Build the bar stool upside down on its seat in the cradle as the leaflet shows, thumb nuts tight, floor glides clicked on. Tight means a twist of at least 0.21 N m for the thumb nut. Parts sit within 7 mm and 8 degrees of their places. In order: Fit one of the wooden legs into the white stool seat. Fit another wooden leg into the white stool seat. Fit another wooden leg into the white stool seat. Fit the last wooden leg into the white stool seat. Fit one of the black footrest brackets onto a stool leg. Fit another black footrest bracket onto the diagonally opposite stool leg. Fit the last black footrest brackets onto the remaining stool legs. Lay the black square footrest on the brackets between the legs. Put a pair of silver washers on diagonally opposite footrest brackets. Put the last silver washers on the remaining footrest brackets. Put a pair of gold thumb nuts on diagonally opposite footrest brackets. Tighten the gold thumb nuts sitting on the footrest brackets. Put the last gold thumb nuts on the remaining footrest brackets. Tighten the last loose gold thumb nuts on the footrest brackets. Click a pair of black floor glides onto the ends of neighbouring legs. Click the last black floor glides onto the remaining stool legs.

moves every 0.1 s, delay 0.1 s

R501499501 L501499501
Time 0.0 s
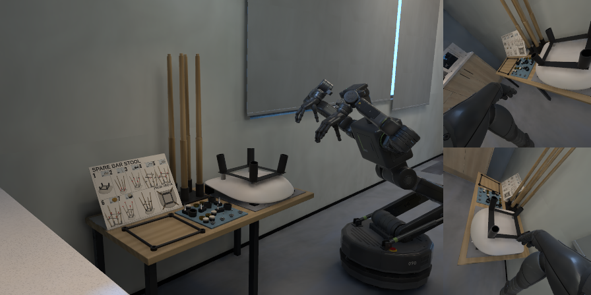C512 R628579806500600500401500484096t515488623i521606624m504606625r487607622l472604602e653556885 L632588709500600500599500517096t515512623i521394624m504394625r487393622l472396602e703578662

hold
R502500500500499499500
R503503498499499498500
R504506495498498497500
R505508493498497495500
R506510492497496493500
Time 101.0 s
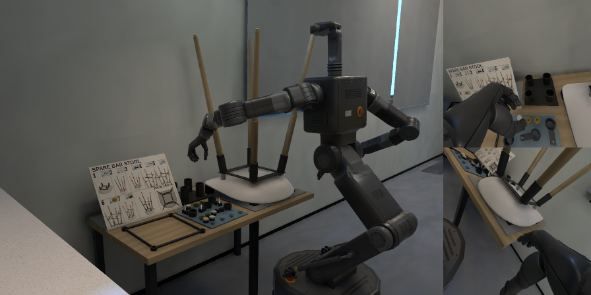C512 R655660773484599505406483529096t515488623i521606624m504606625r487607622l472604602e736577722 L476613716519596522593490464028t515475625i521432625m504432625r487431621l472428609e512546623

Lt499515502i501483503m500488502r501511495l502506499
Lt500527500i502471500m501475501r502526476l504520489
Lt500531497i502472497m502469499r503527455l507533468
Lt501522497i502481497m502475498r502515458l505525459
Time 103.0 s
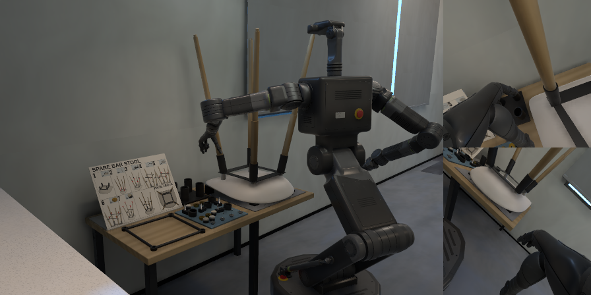C512 R677660748486599510421483559096t515488623i521606624m504606625r487607622l472604602e736577673 L489613754525596514575490435096t515513623i524396625m506394625r490460566l479461560e492546654

hold
hold
hold
hold
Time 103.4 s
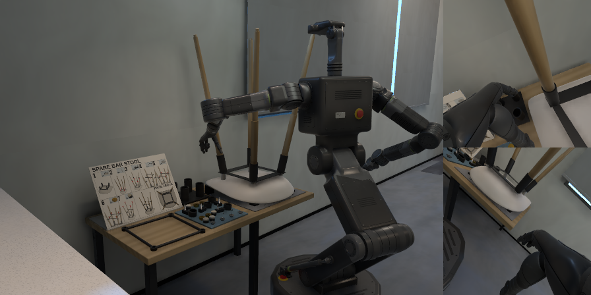C512 R678660748486599510421483559096t515488623i521606624m504606625r487607622l472604602e736577673 L489612754525596514575490435096t515513623i524396625m506394625r490460566l479461560e492546654

hold
hold
L495504495498495501500t500496501i500504500m500505500
L489510488497490502500t500490502i500510501m500510500
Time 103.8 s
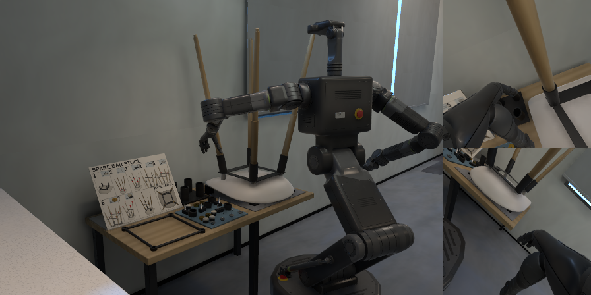C512 R678660748486599510421483559096t515488623i521606624m504606625r487607622l472604602e736577673 L489613754525596514575490435096t515513623i524396625m506394625r490460566l479461560e492546654

L485515481495485503500t500489501i500510500m500512500
L483517479495483504500t500487500m500512500
L482518477494482504500t500490500i500507499m500512500
L482519476494482504500t500489500i500510500m500512500
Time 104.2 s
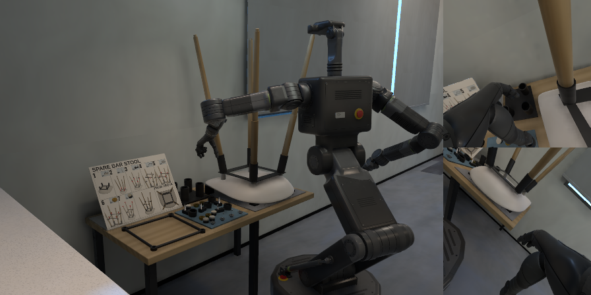C512 R678660748486599510421483559096t515488623i521606624m504606625r487607622l472604602e736577673 L483618747519597513586490450077t515499625i524408626m506407625r490460566l479461560e493547652

L483520476494481504500t500488500i500511500m500512500
L483520476493481504500t500489500i500511500m500512500
L484520475493481503500t500490500i500511500m500512500
L485519475494482503500t500491500i500511500m500505500
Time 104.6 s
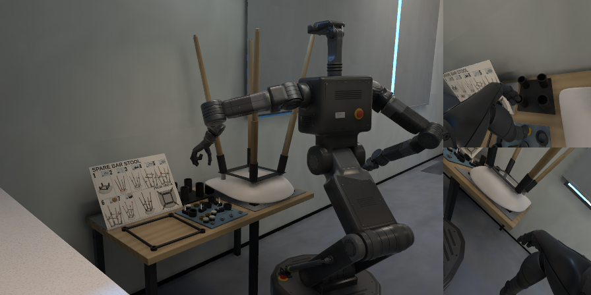C512 R678660748486599510421483559096t515488623i521606624m504606625r487607622l472604602e736577673 L476626736511599509597492475048t515485625i524421626m506423625r490460566l479461560e493549652

L486519474494482503500t500493500i500506500m500505500
L487518475493482503500t500497500i500503500
L487517475493481502500t500498499i500502499m500502499
L488516476493481502500t500492498i499505499m500505499r500499498l500500498
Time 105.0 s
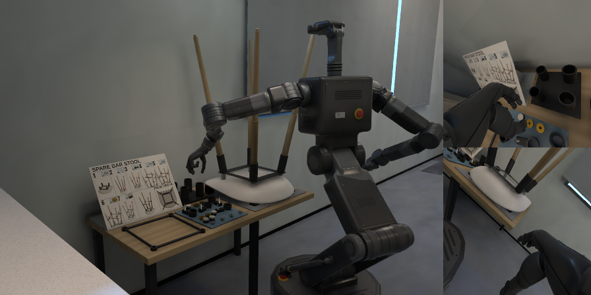C512 R678660748486599510421483559096t515488623i521606624m504606625r487607622l472604602e736577673 L469634725506600503600494502031t515476625i524431626m506431626r490460566l479461560e494552653

L489515476494482502500t500499500i500500499m501500500r500499500l500500499
L490515475494482502500i500498501e501505507
L490515475493481501500r500500501l500500501
L490514475493481501500i500499500m500499500
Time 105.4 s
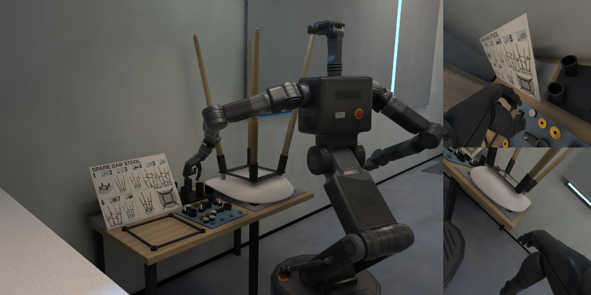C512 R678660748486599510421483559096t515488623i521606624m504606625r487607622l472604602e736577673 L465641714503600495596498528027t515474624i523432625m507432625r490459566l479461559e494555655

L491515475493481500500
L491515475493482500500
L490517475493481500500
L491521476494482500500
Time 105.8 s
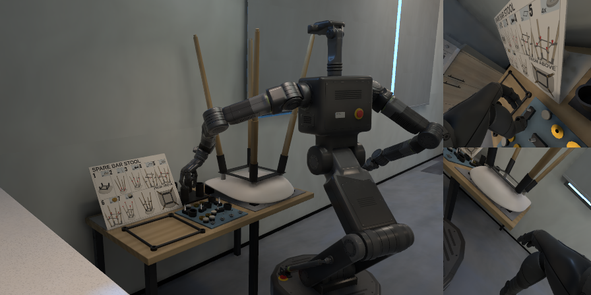C512 R678660748486599510421483559096t515488623i521606624m504606625r487607622l472604602e736577673 L461647704505599487585502552029t515475624i523431625m507431625r490459566l479461560e495558658

L492524479495485500500
L494525484496489500500
L497517492497493500500
hold
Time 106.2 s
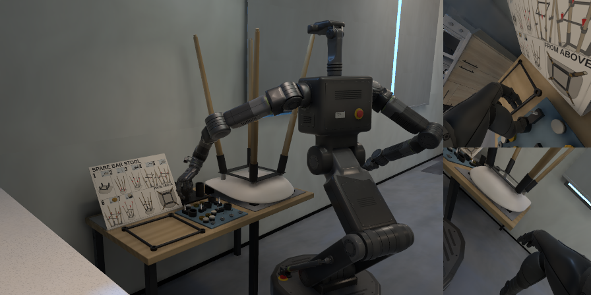C512 R677660748486599510421483559096t515488623i521606624m504606625r487607622l472604602e736577673 L457657694509598481572506569029t515475624i523431625m507431625r490459566l479461560e498565663

L500499501
hold
hold
L500512501
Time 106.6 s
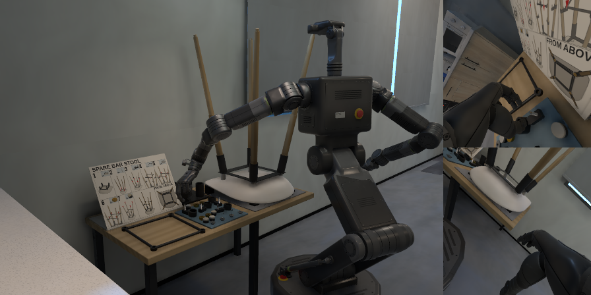C512 R678660748486599510421483559096t515488623i521606624m504606625r487607622l472604602e736577673 L457658694510598481570507571029t515475624i523431625m507431625r490459566l479461560e499566665

L500523502
L501530502
L500528502
L500524501500500500500
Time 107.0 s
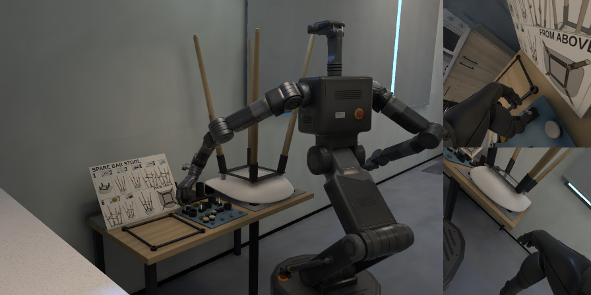C512 R678660748486599510421483559096t515488623i521606624m504606625r487607622l472604602e736577673 L457666694510598480570507571029t515475624i523431625m507431625r490459566l479461560e502571669

L500517501
L499509501
hold
L500500501
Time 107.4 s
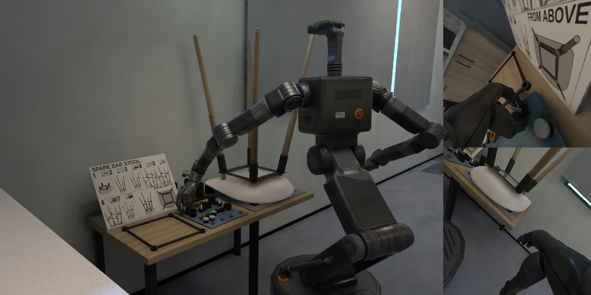C512 R678660748486599510421483559096t515488623i521606624m504606625r487607622l472604602e736577673 L457674694510598481570507571029t515475624i523431625m507431625r490459566l479461560e506577674

hold
hold
Lt500495500i500504500m500505500
hold
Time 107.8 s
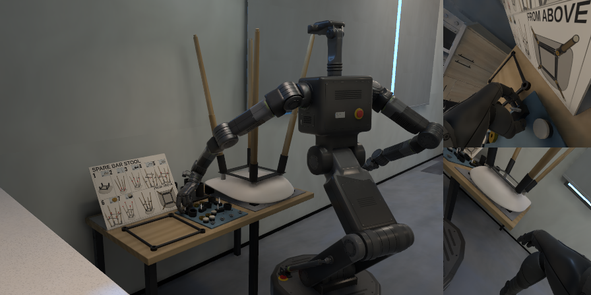C512 R678660748486599510421483559096t515488623i521606624m504606625r487607622l472604602e736577673 L457674694510598481570507571029t515475624i523431625m507431625r490459566l479461560e506577674

Lt500495500i500504500m500505500
Lt500495500i500504500m500505500
Lt500501500i500504500m499500500
Lt500499499i500499500m500501499
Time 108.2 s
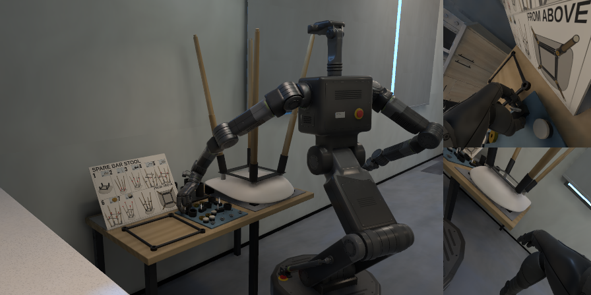C512 R678660748486599510421483559096t515488623i521606624m504606625r487607622l472604602e736577673 L457674694510598481570507571020t515471625i524436625m507436626r490459566l479461560e506577674

Lt501490497i500503499m500505498r500500499l500500499
Lt502480494i499507498m500509497r500500497l501500497
Lt502475491i498511496m499512495
Lm499512495r500500497l501499497
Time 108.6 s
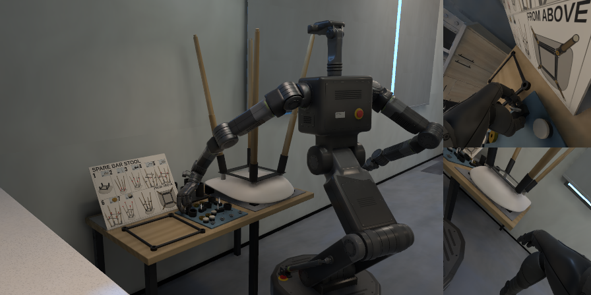C512 R678660748486599510421483559096t515488623i521606624m504606625r487607622l472604602e736577673 L457674694510598481570507571018t515469624i524437625m507437625r490459565l479461558e506577674

Lt502477492r500500497
Ll500500498
Lr500500497l500500498
hold
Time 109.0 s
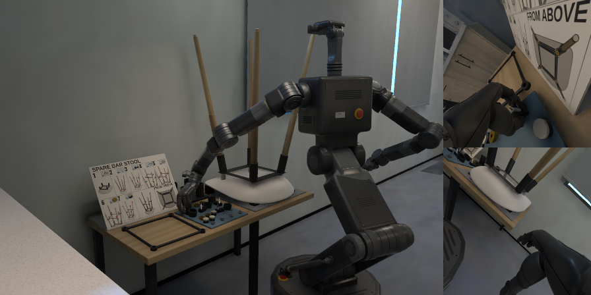C512 R678660748486599510421483559096t515488623i521606624m504606625r487607622l472604602e736577673 L457674694510598481570507571017t515468624i523437625m507437625r491459561l479460555e506577674

Lr499500497l500499498
R499498502500501500500t500502501i500498501m500497500r500497500l500498501 L500498501
R496491509500504500500t500508501i500492501m500492500r500492500l500494503 L500489501e492490494
R492483518500508500500t500511501i500489501m500488500r500488500l500492504 L500480501r500499498l500499498e487483488
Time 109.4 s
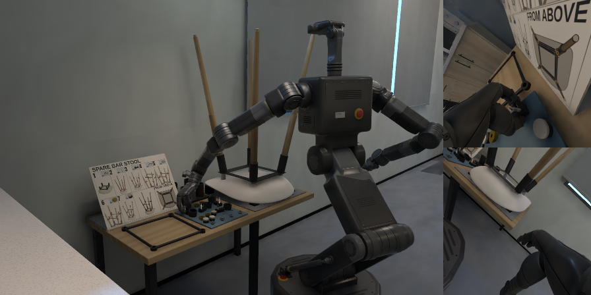C512 R677660748486599510421483559096t515488623i521605624m504606625r487606622l472604603e736577672 L457674694510598481570507571017t515468624i523437625m507437625r490460558l479459553e506577674

R488475525500513500500t500512500i500488500m500488500r500488500 L500474500e486480485
R485471527500516499500t500512500i500489500m500488500r500488500l501495502 L500472500
R484470527501517498500t500513500i500489500m500488500r500488500l501493503 L500471500r500498499
R483471525501517497500t500514500i500488500m500488500r500488500l500488503e451532491 L501471501
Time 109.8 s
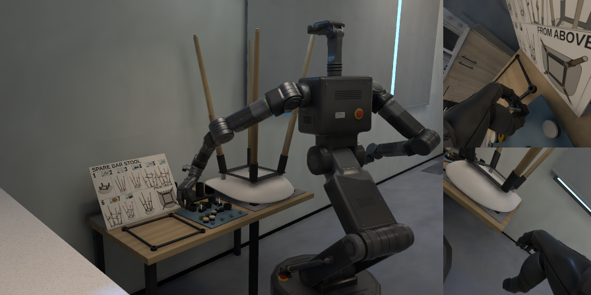C512 R673651756488599513432483571072t515503624i521590625m504590625r488590622l472595607e726586667 L457665694510598481570507571017t515468624i523437625m507437625r490459556l478458551e501570668

R482472522501517498500t500512500i500489500m500488500r500488500l500485502e458526497 L508473501
R482474519501517498500t500510500i500488500m500488500r500488500l500488500e466521502 L516476500499500501500
R484478515502515499500t500509500i500495500m500493500r500495500l500491499e472516503 L520479497499499501500
R488483511502512499500t500502500i500494500m500495500r500495500l500497500e478512502 L518483495499498501500
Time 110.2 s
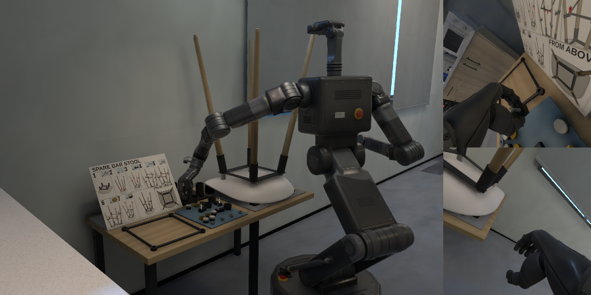C512 R666640765495599516450484585041t515519624i521575626m504575625r488574622l473579610e708597665 L460654694509598481570508571017t515468624i523437625m507437625r490457556l478458551e497563662

R493490506501507500500t500502500m500497500r500497500l500495500e487506501 L510489496
Rt500502500m500499500e495502500 L504496499
Rt501513497i500493498m500496499
Rt500501500i500499500m500499500
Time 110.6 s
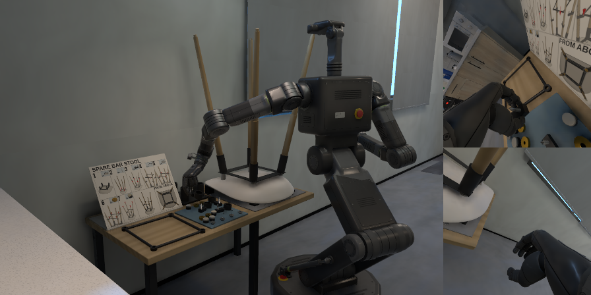C512 R662635768497598518460482590031t515523624i521569626m504570625r488570622l472572609e702600666 L465650692508598480569509572017t515468624i523437625m507437625r490457556l478458551e496560658

Rt500498500
Rt499495501
Ri500501500
R500501502i500501500
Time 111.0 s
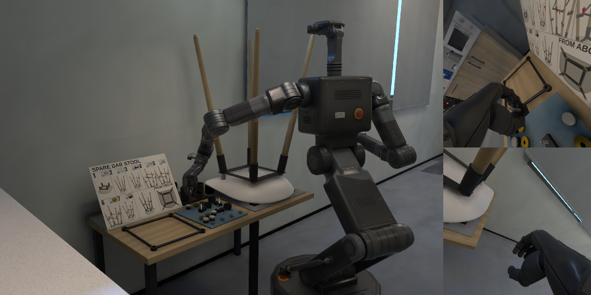C512 R663635768497598518460482590028t515525624i521568626m504568625r488569622l472571609e702600666 L465650692508598480569509572017t515468624i523437625m507437625r490457556l478458551e496560658

hold
hold
hold
Lt501478492
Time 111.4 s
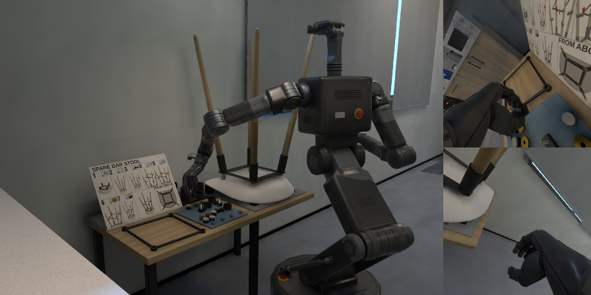C512 R662635768497598518460482590029t515525624i521568625m504568625r488569622l472571609e702600666 L465650692509598480569509572017t515468624i523437625m507437625r490457556l478458551e496560658

Rt500496501i500506501m500503500r500499499
Rt500485502i501518502m500512502r501487493l501494499
Rt500473501i502527501m501525502r502474476l504479489
Rt500470498i502526498m502531500r502473456l507468468
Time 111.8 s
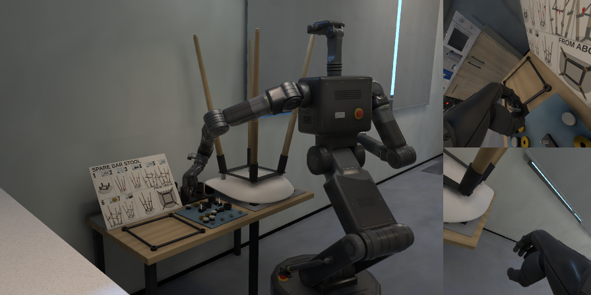C512 R662635768497598518460482590041t515519625i521577627m504573626r488565619l473570609e702600666 L465650692509598480569509572017t515468624i523437625m507437625r490457556l478458551e496560658

Rt500478497i502518497m502524498r502486459l506476459
Ri501510498m501513498r501498473l502491468
Rr500500492l500500486
Rr500500498l500501495
